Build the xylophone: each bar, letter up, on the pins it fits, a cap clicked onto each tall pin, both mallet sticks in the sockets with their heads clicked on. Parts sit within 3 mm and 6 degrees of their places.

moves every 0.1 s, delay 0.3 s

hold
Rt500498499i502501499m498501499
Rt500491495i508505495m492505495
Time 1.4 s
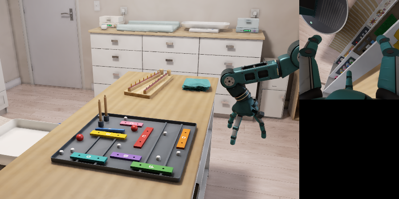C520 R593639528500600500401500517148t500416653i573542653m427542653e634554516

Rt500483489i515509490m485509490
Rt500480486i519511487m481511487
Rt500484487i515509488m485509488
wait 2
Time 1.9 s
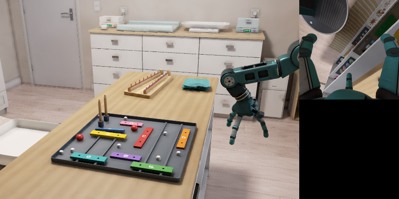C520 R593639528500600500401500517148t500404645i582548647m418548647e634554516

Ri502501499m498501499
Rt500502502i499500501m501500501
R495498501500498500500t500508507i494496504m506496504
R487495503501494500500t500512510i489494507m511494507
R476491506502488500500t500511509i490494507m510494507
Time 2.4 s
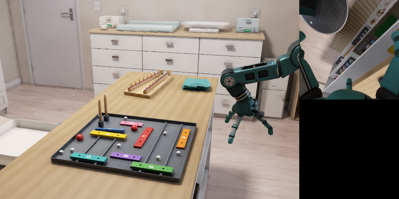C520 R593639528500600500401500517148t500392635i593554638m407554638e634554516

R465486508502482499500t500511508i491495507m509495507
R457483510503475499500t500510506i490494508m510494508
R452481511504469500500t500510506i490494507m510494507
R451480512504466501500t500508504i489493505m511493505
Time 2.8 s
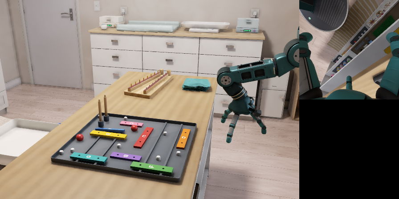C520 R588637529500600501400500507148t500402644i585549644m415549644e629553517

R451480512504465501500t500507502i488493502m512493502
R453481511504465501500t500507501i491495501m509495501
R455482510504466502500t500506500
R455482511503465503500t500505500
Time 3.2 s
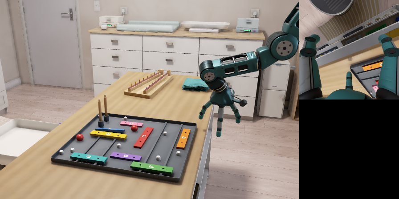C520 R568629535498600506407501465148t500414652i574543652m426543652e613546517

R454482512503465503500t500501502i492495502m508495502
R453481512503466504500t500516505i472484502m528484502
R451480512502466504500t500502500i499499500m501499500
R453481512502470504500t500514500i488493501m512493501
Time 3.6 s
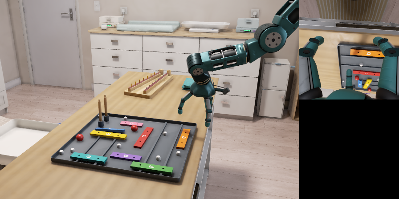C520 R547621540492599508437502422136t500422652i565538653m435538653e602540516

R458483511501476504500t500493497i516509498m484509498
R468488508501482503500t500494498
R478491506501489502500
R488495503500495501500t500497499
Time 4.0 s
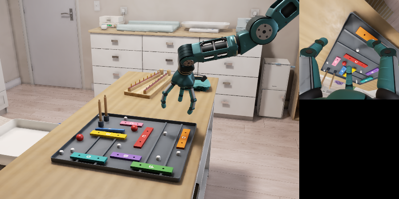C520 R527613545484599506482503402112t500430655i554531655m446531655e594533518

Ri502501499m498501499
hold
hold
hold
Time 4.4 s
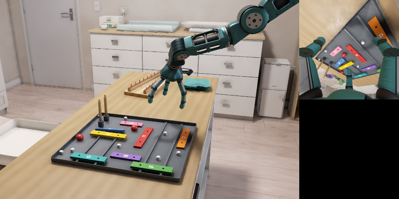C520 R516608548481598503501503400132t500425653i564537653m436537653e587524520

B500500497
B500500488
B500500475
R500500501 B500500462
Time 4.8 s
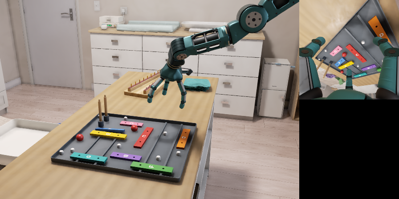C520 R516608548480598503501503400134t500425653i565538653m435538653e587524520

R500500502 B500500452
B500500443
R501500502 B500500435
B500500429
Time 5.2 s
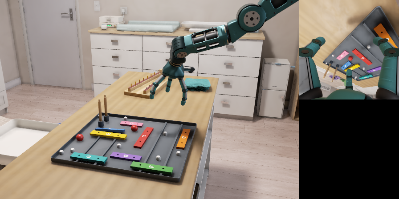C520 R520608560481598505492503400134t500425653i565538653m435538653e588524526

B500500425
B500500423
B500500422
B500500423
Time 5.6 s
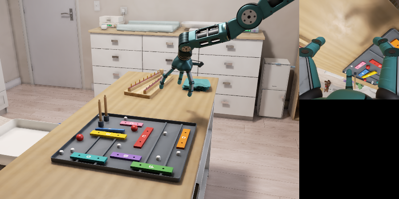C520 R534608591482598508472503404134t500425653i565538653m435538653e593524542

B500500427
B500500434
B500500441
B500500450
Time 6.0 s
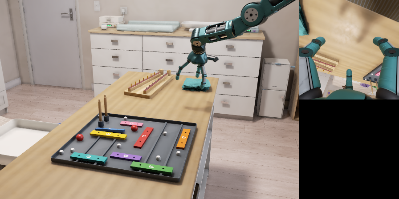C520 R556608621484598512451503413134t500425653i565538653m435538653e603524560

B500500460
R499500499 B500500472
B500500484
R498500499 B502500495
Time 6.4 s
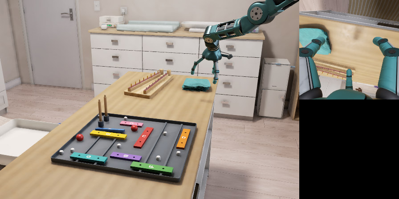C520 R577608639486598515437503422134t500425653i565538653m435538653e613524572

B510500502
B524500507
B537500510
B548501512
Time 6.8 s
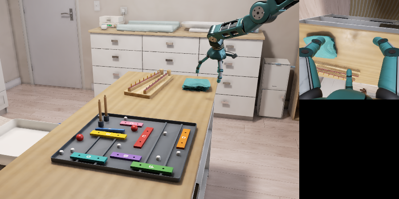C520 R582608643487598515434503425134t500425653i565538653m435538653e617524575

R497504504 B556501514
B561501514
B561501513
B559501513
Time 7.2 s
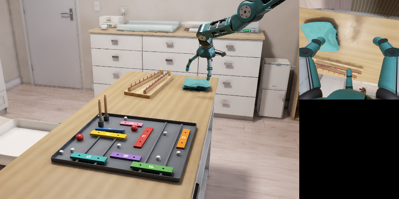C520 R567608653486598515436503423134t500425653i565538653m435538653e606524585

B553501512
B544500510
B532500507
B519500505
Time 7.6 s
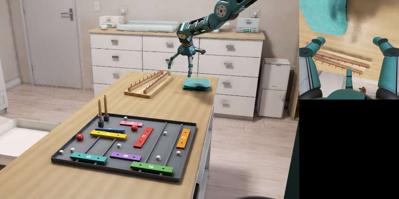C520 R544609669486598514439503420134t500425653i565538653m435538653e586524602

hold
hold
hold
hold
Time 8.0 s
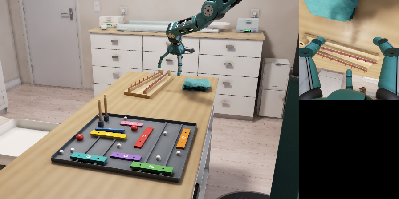C520 R533609676486598514441503419134t500425653i565538653m435538653e574524611

hold
hold
hold
hold
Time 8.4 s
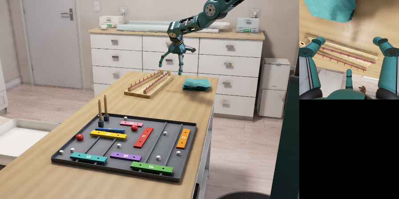C520 R534608675486598514441503419134t500425653i565538653m435538653e574524611

hold
hold
hold
Re502506498
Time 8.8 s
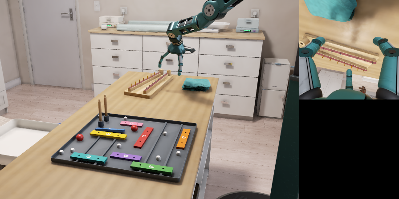C520 R533609675486598514441503419134t500425653i565538653m435538653e574524611

Re504511497
Re504513496
Re504513496
Re504514496
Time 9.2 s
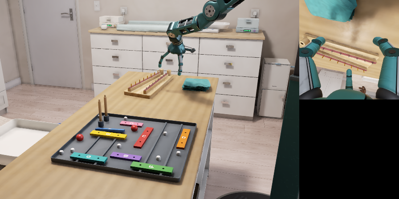C520 R533609675486598514441503419134t500425653i565538653m435538653e574525611

R500499500e504515496
Re504516496
Re503517497
Re503518497
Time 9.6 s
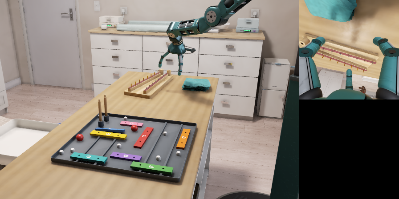C520 R534608675486598514441503419134t500425653i565538653m435538653e576531609

Re503519497
Re502519498
Re502519498
Re501520499
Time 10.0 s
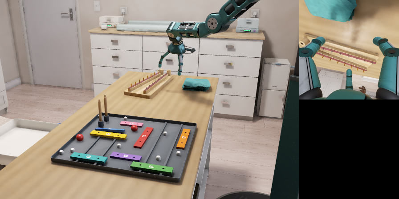C520 R534608675486598514441503419134t500425653i565538653m435538653e577538608

Re501520499
Re500520500
R500499500e500520500
Re499520501
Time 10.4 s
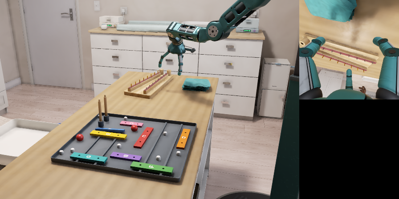C520 R533608675486598514441503419134t500425653i565538653m435538653e578547607

Re499519501
Re499518502
Re498517502
Re498517502
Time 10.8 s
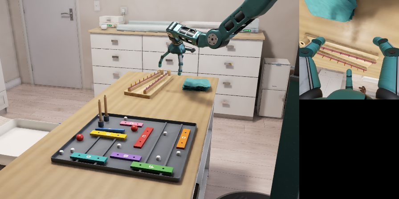C520 R534608675486598514441503419134t500425653i565538653m435538653e579555607

Re498517503
Re497517503
Re497516503
Re497515503
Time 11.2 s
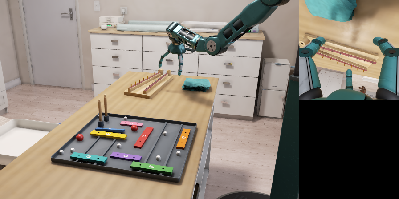C520 R534608675486598514441503419134t500425653i565538653m435538653e578563607

Re497515503
Re496515504
Re496515504
Re496514504
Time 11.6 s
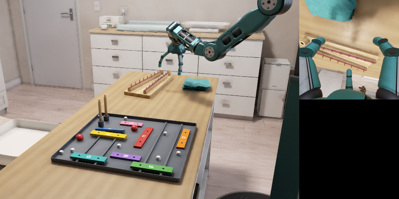C520 R534608675486598514441503419134t500425653i565538653m435538653e577570608

Re496513504
Re496512504
Re496512504
Re496512504
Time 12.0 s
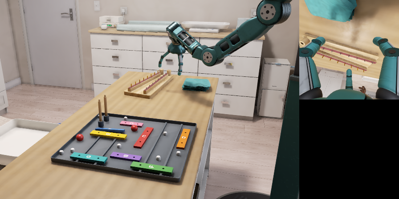C520 R534608675486598514441503419134t500425653i565538653m435538653e575577610

Re495512505
Re495512505
Re495512505
Re495511505
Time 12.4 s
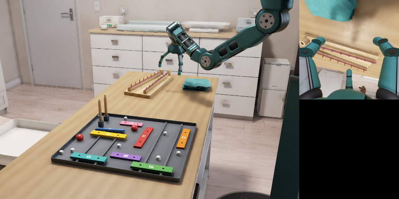C520 R534608675486598514441503419134t500425653i565538653m435538653e573582612

R500501500e495511505
Re495510505
Re496508504
Re496507504
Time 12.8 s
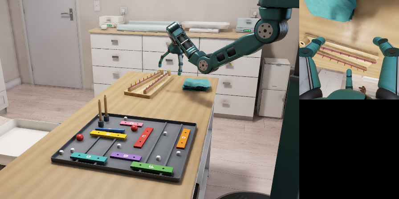C520 R533608675486598514441503419134t500425653i565538653m435538653e571588614

Re497506503
Re497505503
Re497505503
Re498505502
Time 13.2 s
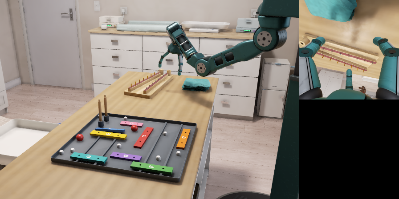C520 R534608675486598514441503419134t500425653i565538653m435538653e569591616

Re498503502
Re498503502
hold
Re499502501
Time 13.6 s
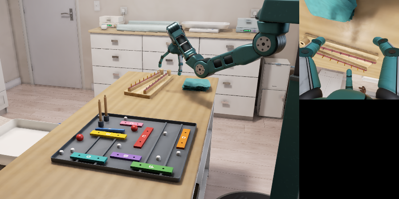C520 R534608675486598514441503419134t500425653i565538653m435538653e568594617

hold
R500501500
hold
hold
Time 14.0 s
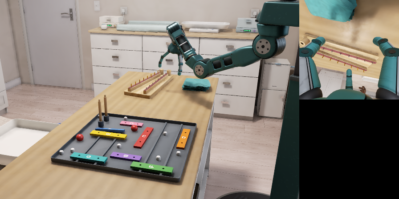C520 R534608675486598514441503419134t500425653i565538653m435538653e568595617

R494503500499495499500
R487505501498489498500
R480506502497482496500
R475507503497476495500
R472508503497471494500
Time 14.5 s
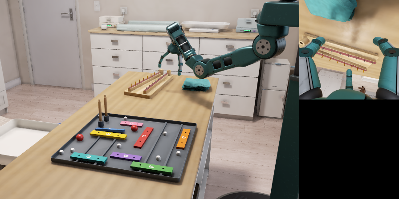C520 R533609675486598513443503418134t500425653i565538653m435538653e567594617

R471510502497468493500
R472510502498470493500
R474510502499475494500
R480509501500484497500
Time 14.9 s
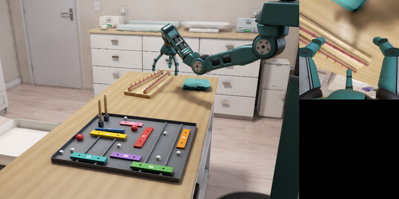C520 R523612676491600504474502403134t500425653i565538653m435538653e564589618

R487508501500492499500
R493505501
R497502500
R499501500501500500500
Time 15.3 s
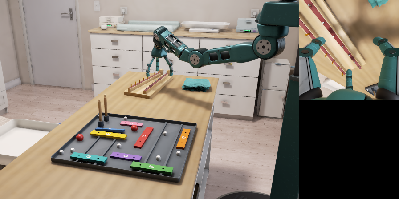C520 R512616677500600500510500401134t500425653i565538653m435538653e561581618

hold
hold
R500500500
hold
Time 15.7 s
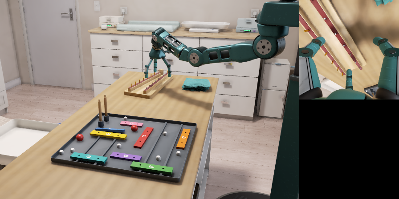C520 R510618677500600500513500401134t500425653i565538653m435538653e560580618

hold
R500505500
R501510500
R502514500
R502516501
R501519500
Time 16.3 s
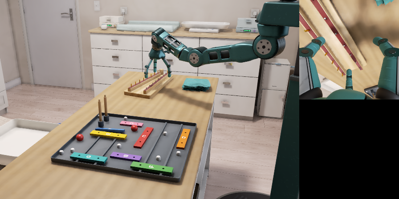C520 R510618677500600500513500401134t500425653i565538653m435538653e560580618

R500519500
R500518500
R500517500
R500514500
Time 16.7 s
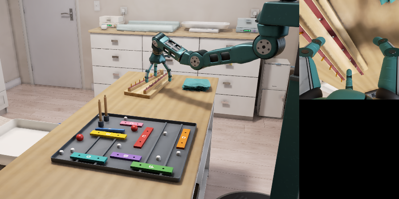C520 R511625677500600500513500401134t500425653i565538653m435538653e561584617

R501510500
R503505499
R504501498500499500500
R505500498
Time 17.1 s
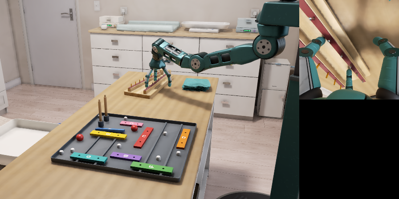C520 R511633677500600500513500401134t500425653i565538653m435538653e562587617

R506500498
R508500498499499500500
R511500497499498500500
R516500496500497500500
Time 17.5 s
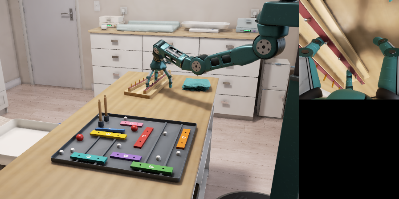C520 R512634676500600500514500401134t500424653i565538653m435538652e563590616

R519500494500496499500t500501500
R522500494499496499500
R524500493499496499500t500502500m502499501
R525500493500495499500t500503500m503498501
